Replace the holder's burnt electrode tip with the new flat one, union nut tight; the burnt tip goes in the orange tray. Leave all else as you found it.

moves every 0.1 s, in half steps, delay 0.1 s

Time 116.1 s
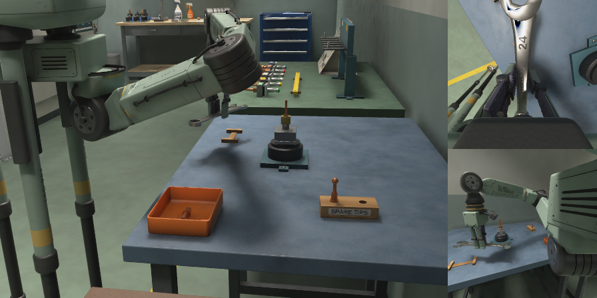C519 R498585580499600499588501453022e508540494

R536544587502456499500e533534582
R534550578502460499500e526532572
R524554553502474499500
R512554528502488499500
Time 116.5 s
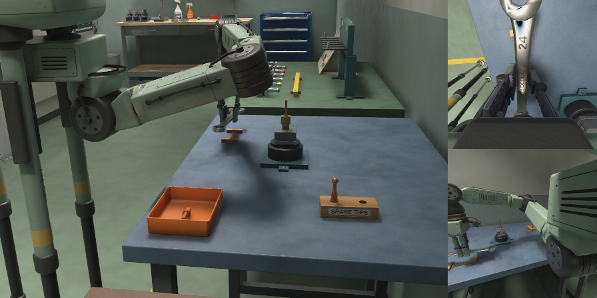C519 R505595597499600500598501481022e514547509

R504544509502496499500
R501530502
R500518498
R500510498
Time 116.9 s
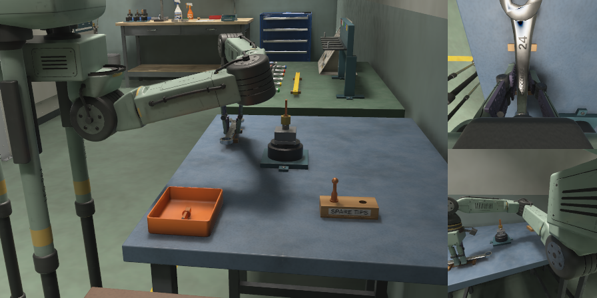C519 R505604599500600500599500484022e515551509

R500504500
hold
hold
hold
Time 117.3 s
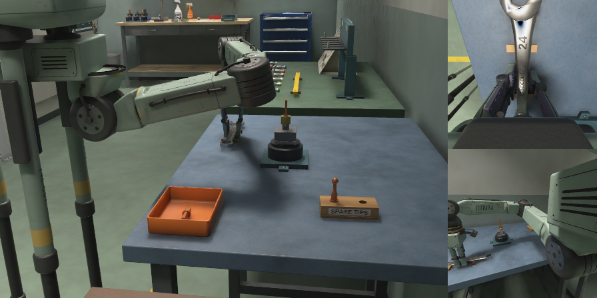C519 R505605599500600501599500484022e515551509

R500500498500500500515
hold
hold
hold
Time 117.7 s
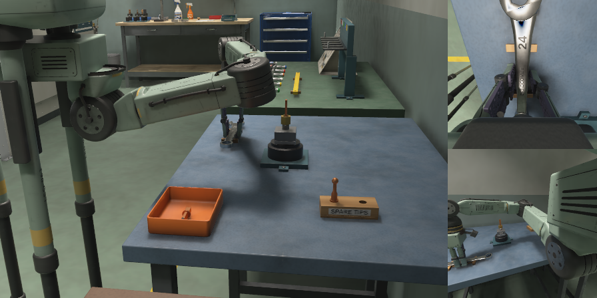C519 R505605599500600501599500484034e515551509

hold
hold
R500496500
R500480500
R500460500500500500540e495478505
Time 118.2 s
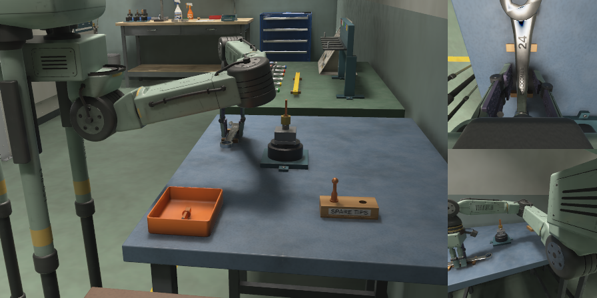C519 R506603599500600500599500484038e515551509

R500432500500500500540e491462504
R500412500500500500540e488454507
R500398500500500500540e485450509
R500394500498500500540e485450513
